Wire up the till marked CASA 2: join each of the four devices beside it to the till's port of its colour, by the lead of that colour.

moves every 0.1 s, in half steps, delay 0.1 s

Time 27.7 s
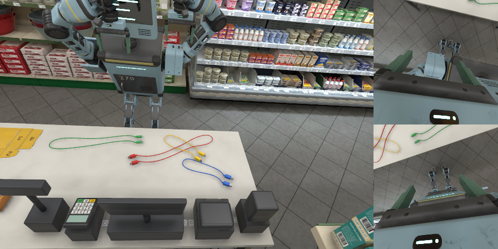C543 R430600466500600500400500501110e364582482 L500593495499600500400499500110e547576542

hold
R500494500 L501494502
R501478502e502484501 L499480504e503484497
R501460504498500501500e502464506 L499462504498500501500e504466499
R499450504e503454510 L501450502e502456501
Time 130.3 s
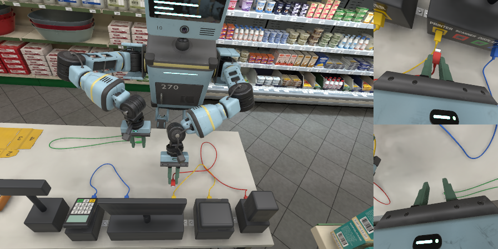C543 R464670390501600500400501494034e398601427 L503687357502587451400499494017e569614417

hold
hold
hold
L479510491
L459518480502498499500
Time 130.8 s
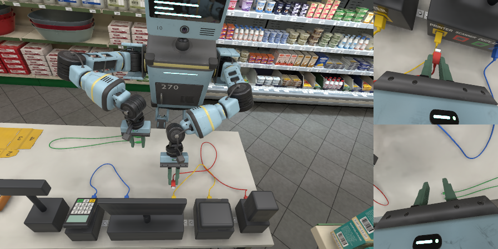C543 R464670390500600500400500494034e398601427 L503687357503587450400500495017e568614417

L447524475e432528502
L447520473502500501500e433528504
L457518473e440530507
L471514471
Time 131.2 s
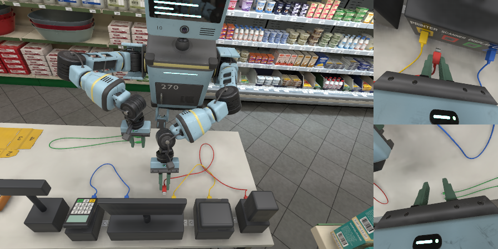C543 R464670390500600500400500494034e398601427 L493692352503588452400500494017e555620418

L486506473
L497504482
L501498487
hold
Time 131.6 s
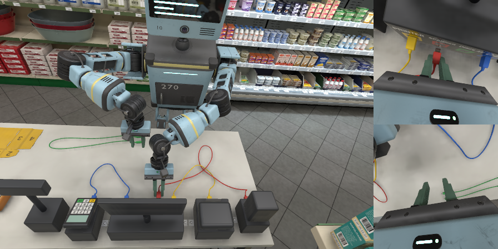C543 R464670390500600500400500494034e398601427 L489694347503588452400500494017e547625419

L499500498
hold
hold
hold
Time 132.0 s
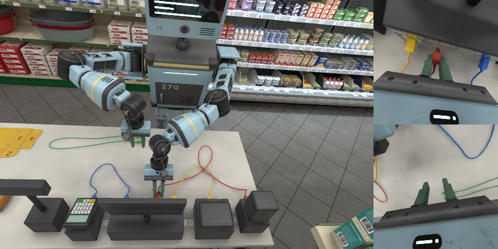C543 R464670390500600500400500494034e398601427 L489693346503588452400500494017e546625419

L499500496
L500500492
L499502490
L501500487
L501502483
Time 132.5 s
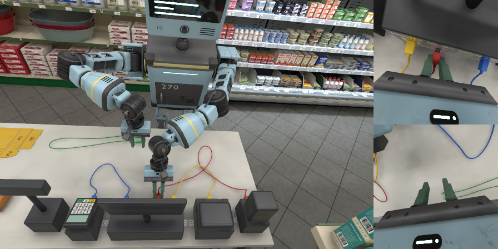C543 R464670390500600500400500494034e398601427 L489693345503588452400500494017e545626420

L502502479
L502502479
hold
hold
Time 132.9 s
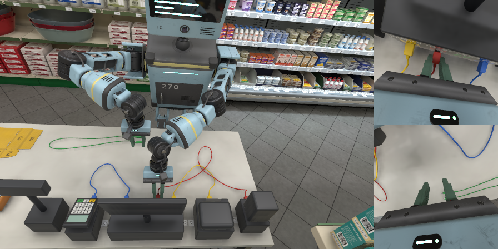C543 R464670391500600500400500494034e398601427 L489693344503588453400500494017e542628421

hold
hold
hold
Le500516500
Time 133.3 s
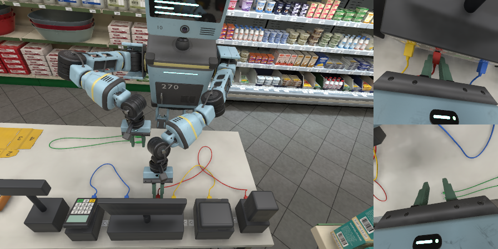C543 R464670391500600500400500494034e398601427 L489693343503588453400500494017e542628421

Le502524501
Le502524501
hold
L502502479e489518505
